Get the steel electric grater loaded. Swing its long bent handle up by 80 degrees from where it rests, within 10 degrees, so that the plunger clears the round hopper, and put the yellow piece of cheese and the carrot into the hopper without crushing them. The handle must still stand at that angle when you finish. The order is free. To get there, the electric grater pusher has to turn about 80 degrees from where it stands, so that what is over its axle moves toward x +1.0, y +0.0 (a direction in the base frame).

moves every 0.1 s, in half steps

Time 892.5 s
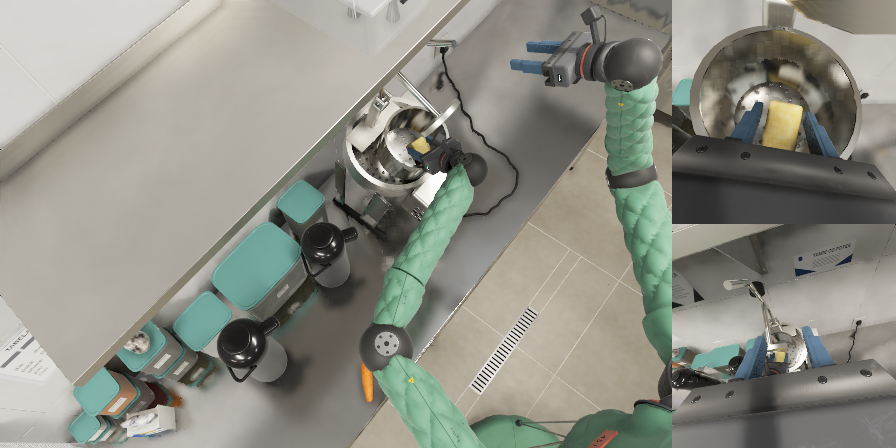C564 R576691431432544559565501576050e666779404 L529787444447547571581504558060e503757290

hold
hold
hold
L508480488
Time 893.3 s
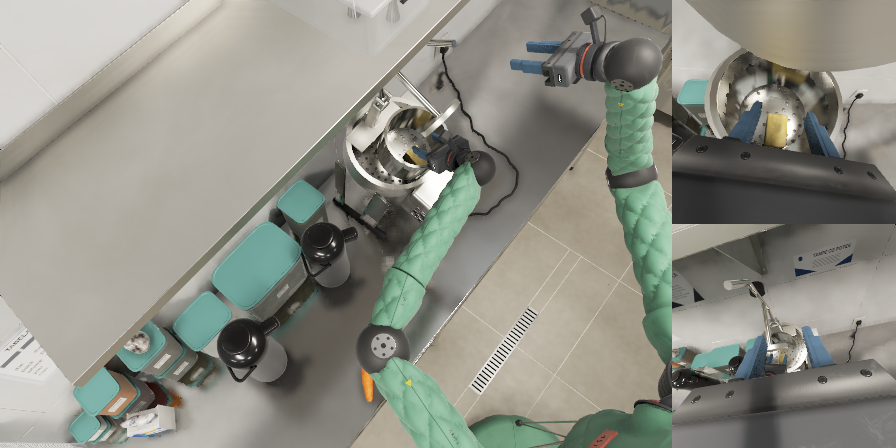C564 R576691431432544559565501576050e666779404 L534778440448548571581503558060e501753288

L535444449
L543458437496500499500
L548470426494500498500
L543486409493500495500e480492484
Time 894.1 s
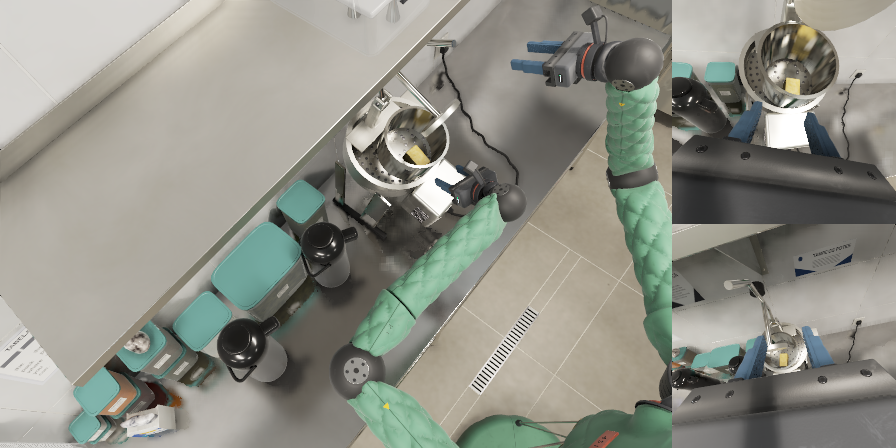C564 R576691431432544559565501576050e666779404 L545774407453556568584504554063e486748275

L462562403489508495500
L460564407489508495500e439540434
L460566407487510494500e443538431
L458562406487510494500e441536423
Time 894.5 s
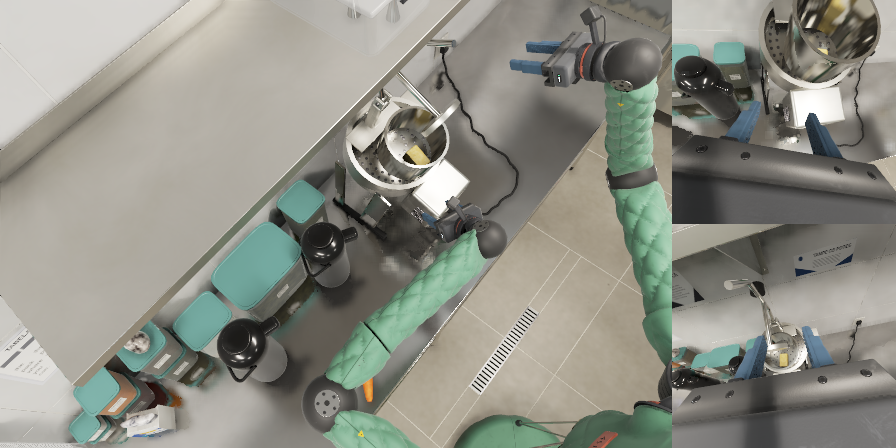C564 R576691431432544559565500576050e666779404 L538785390458562567587505550064e472755260

L458564403487510494500
L458564403489510495500
L456562405488508496500
L458562406488508496500e456532416
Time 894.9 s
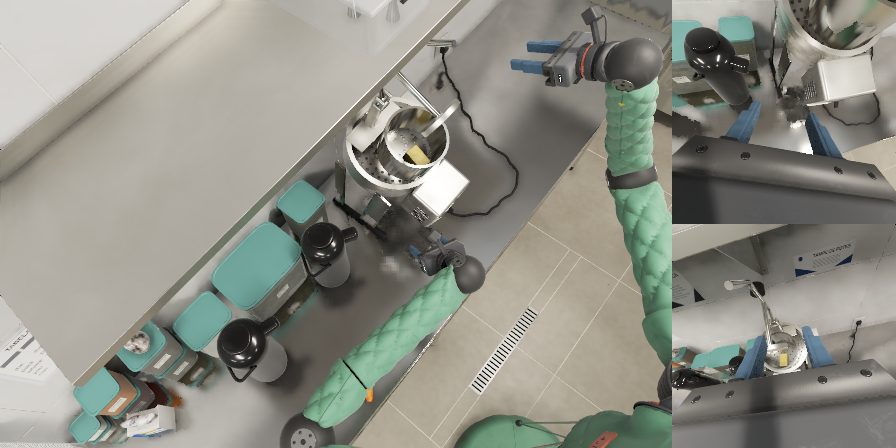C564 R576691431432544559565500576050e666779404 L528800369466569564590506542064e460762242

L458564406487510494500e459532411
L460560407487510494500e461530408
L461564405487510494500e467536407
L460560407489508495500e471532407
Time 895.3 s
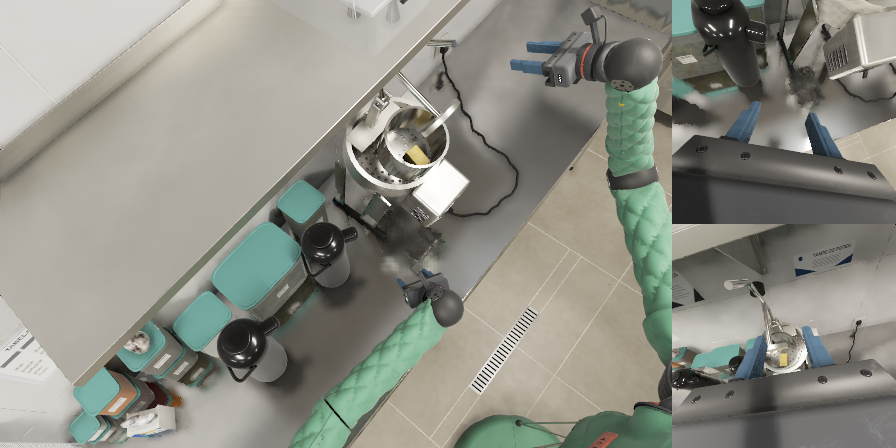C564 R576691431432544559565500576050e667779404 L520813350473575560593506535064e452768222

L458562406489508495500e473530401
L459562404489510495500e477526399
L459560404489510495500e481524397
L458560406489510495500e488520402
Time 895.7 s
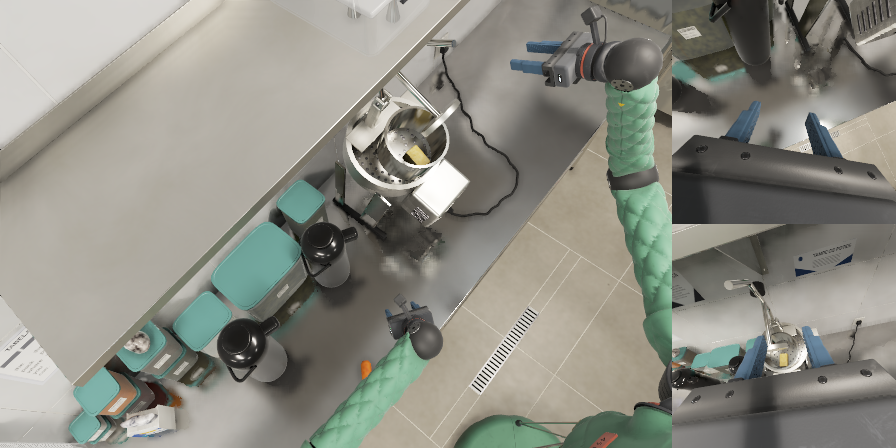C564 R576691431432544559565501576050e667779404 L511826331479581556596505529064e446772200

L460560407488510496500e489516400
L458560406488510496500e493514398
L459562404489508495500e499516400
L458560406489508495500e502512402
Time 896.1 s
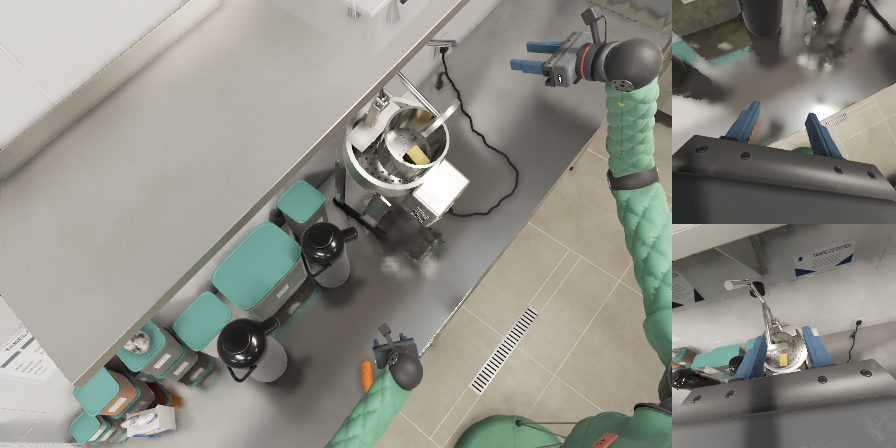C564 R576691431432544559565501576050e667779404 L504838315485585551597504522064e445775178

L459562404487510494500e505508401
L461558405489510495500e510508408
L460560407489508495500e513506414
L461566412489508495500e514510423
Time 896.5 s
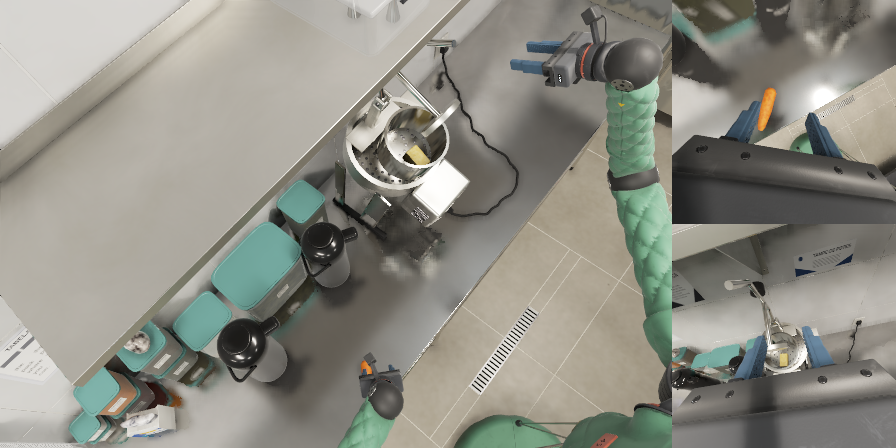C564 R576691431432544559565501576050e667779404 L494852293492589544599502515064e447777157

L461576422489508495500e514514437
L469584450492508497500e509520470
L477586477494506498500e503528502
L488570499e500532524
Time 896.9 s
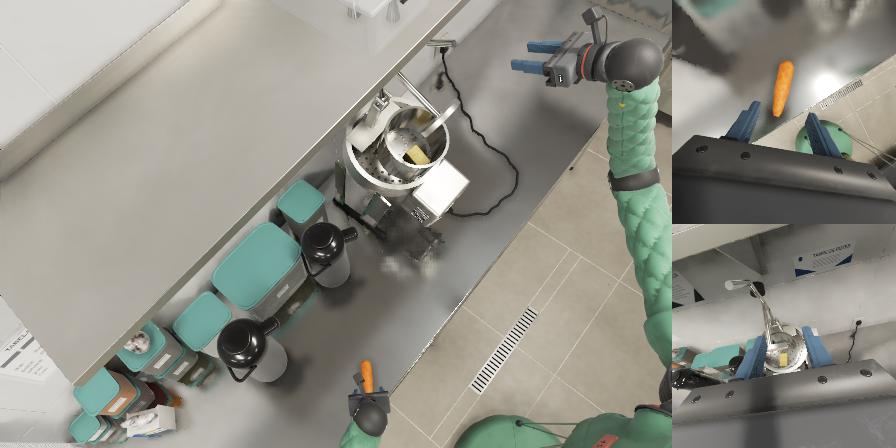C564 R576691431432544559566500576050e667780404 L488869283496592539600500510064e449780148

L494550508e498524528
R502496497 L500524507
hold
hold
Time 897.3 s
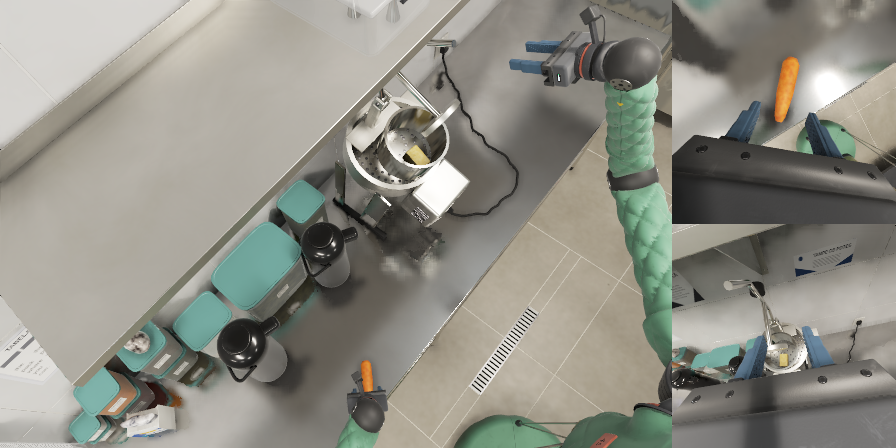C564 R576691431432544559565501576050e667779404 L487876284497592538600500510064e449783150

L503496495
L501498496
hold
R498498496 L498500499
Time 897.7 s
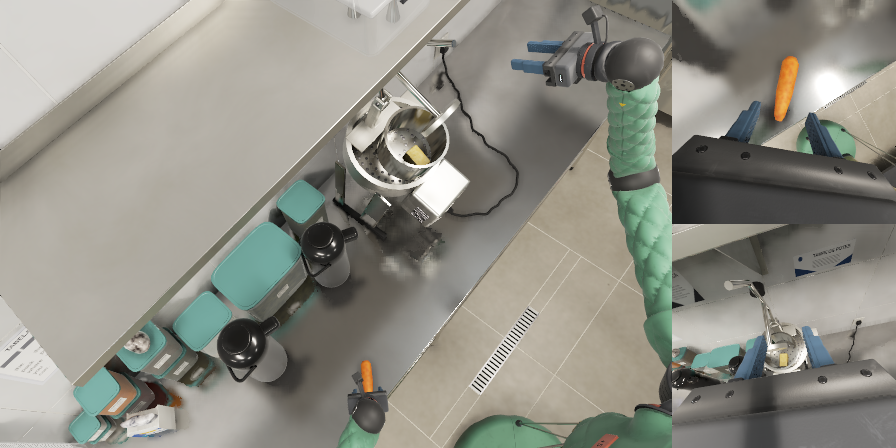C564 R576691431432544559565501576050e667779404 L487876284496592538600500509064e449783150

hold
L501500498
hold
hold
hold
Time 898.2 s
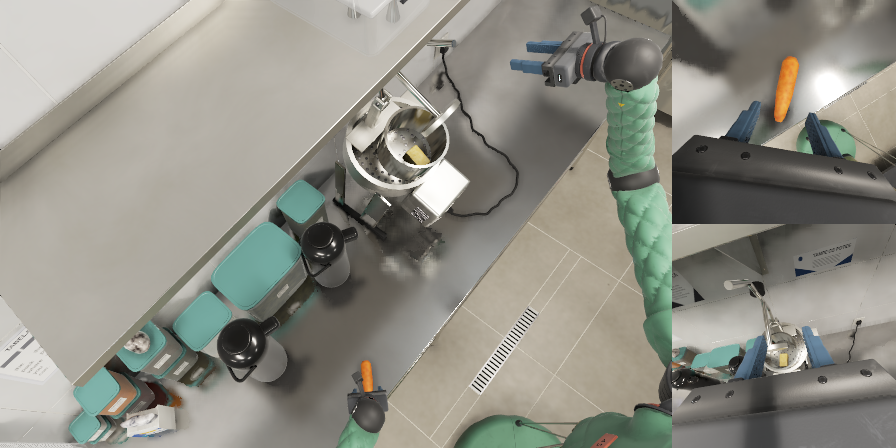C564 R576691431432544559565501576050e667779404 L487876284496592538600500509064e449784150

L499512504500500500497
R501496496 L498530513
L500548522
L499554526500500500497
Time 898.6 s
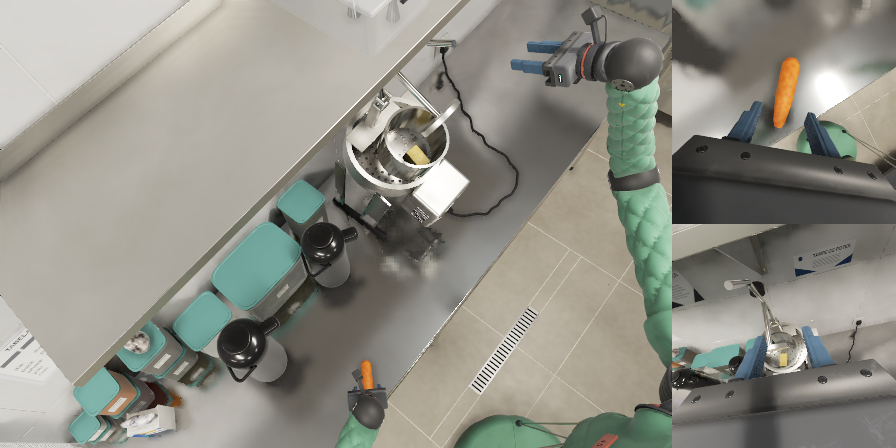C564 R576691431432544559565501576050e667779404 L486882287497592538600500509061e449787154

L501560527e499536550
L499556526502500501497e499530548
L501546520
L500532514502500501497
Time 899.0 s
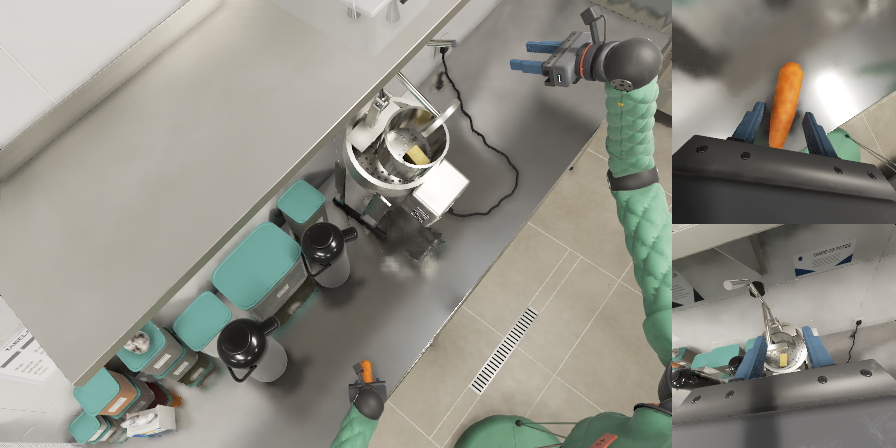C564 R576691431432544559565501576050e667780404 L486893292497592538600500509055e449793162

L501514506
hold
L499498497
L499498497500500500497
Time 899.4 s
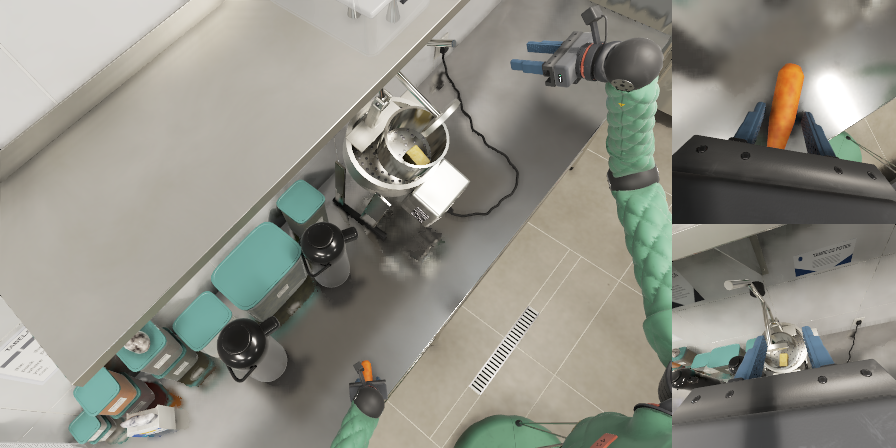C564 R576691431432544559565500576050e667779404 L486896294496592539600500509052e449795163

hold
L499498497500500500497
hold
L501498498500500500497
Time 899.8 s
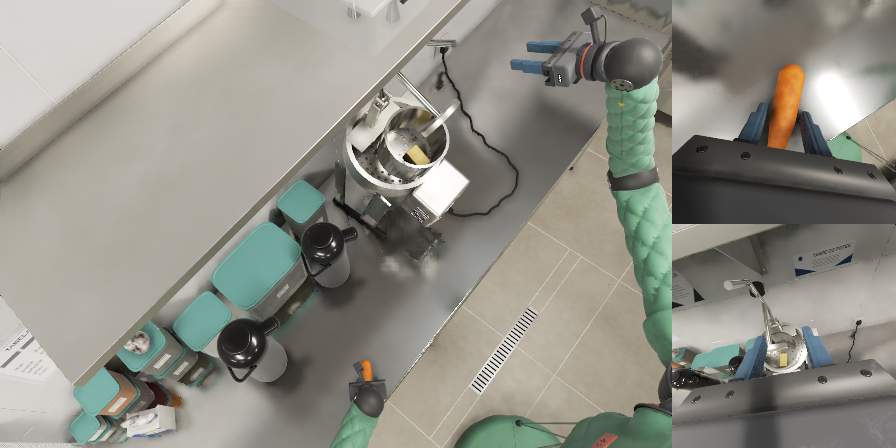C564 R576691431432544559565501576050e667779404 L486896294496592538600500509046e449795163

L502498497
L502498497500500500497
hold
L499498497500500500497
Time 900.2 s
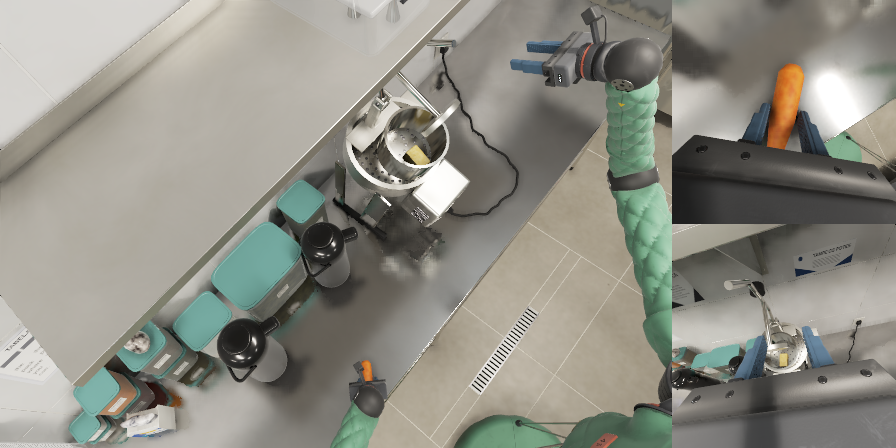C564 R576691431432544559565501576050e667779404 L486896294496592538600500509040e449795163

hold
L499496497500500500497
hold
L502498497501500498497
